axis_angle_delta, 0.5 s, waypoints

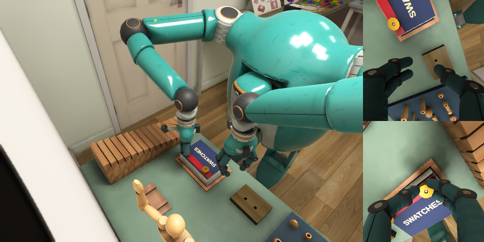R 346 -97 836, 1 0 -100, -60 -80 0, 15, tips 0 -14 144, 12 13 145, -12 22 147. L 312 93 910, -1 1 -100, -87 48 1, 34, tips 0 26 146, 12 -25 147, -12 -25 146. Base. Camera 678 306 1472, -45 -58 -68, -78 62 -1

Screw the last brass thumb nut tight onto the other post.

right position: -0.5 -0.1 3.0; rotation: 0.04 0.12 -0.99 3.1; gripper: 5.4; thumb: 0.0 -2.4 0.1; index: 0.0 2.9 0.0; middle: 0.0 1.8 -0.1
left position: 0.0 0.0 0.0; gripper: 3.4; thumb: 0.0 0.0 0.0; index: 0.0 0.0 0.0; middle: 0.0 0.0 0.1
base: 0.0 0.0 0.0
